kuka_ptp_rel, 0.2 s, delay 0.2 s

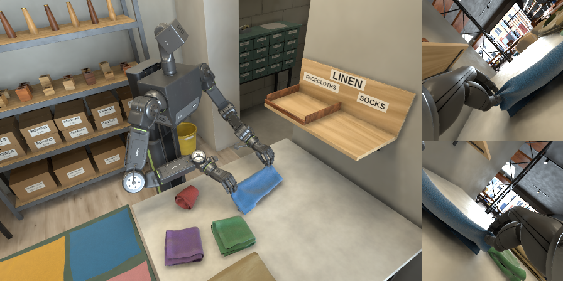R joints 3 42 -45 127 -37 -69 76, 458 -181 83, 55 -9 -83, 82 -14 55, 4, tips 15 34 103, 18 50 106, 4 51 105, -10 45 103, -23 46 92. L joints 16 25 -44 109 -13 -41 44, 533 36 83, 52 -20 -83, -78 30 -56, 3, tips 14 -34 103, 18 -50 105, 4 -49 104, -11 -45 102, -24 -46 91. Torso joints 715. Base. Camera 827 -860 907, -45 67 -58, 86 51 -8

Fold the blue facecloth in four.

R: PTP_REL {A1 -2.64, A2 -0.89, A3 -1.31, A4 -0.56, A5 -4.16, A6 0.02, A7 1.87}
R: GRIP(0.0)
L: PTP_REL {A1 -3.98, A2 0.60, A3 1.06, A4 0.80, A5 -3.00, A6 2.12, A7 1.14}
L: GRIP(0.0)
